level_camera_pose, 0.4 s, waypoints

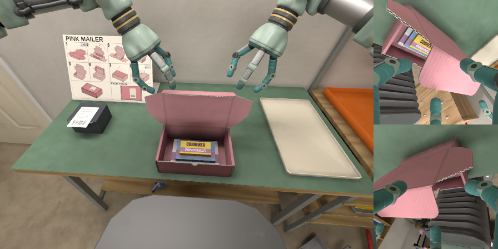R 164 262 423, -40 89 -20, 52 4 -85, 88, tips 0 -52 147, 45 26 147, -45 26 146. L -63 258 414, 45 89 -9, 39 -10 92, 74, tips 0 46 147, 39 -22 146, -39 -22 147. Base. Head 4 46. Camera 533, 0 72 69, 100 0 0
R541565356460589480552504415088t500500500i500500500m500500500 L484564354545589491539490592074t500500500i500500500m500500500 B500500500 E500500

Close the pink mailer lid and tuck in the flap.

R538570360460590480552504415088 L481567363538589477560495579088t500507500i507496500m494496500
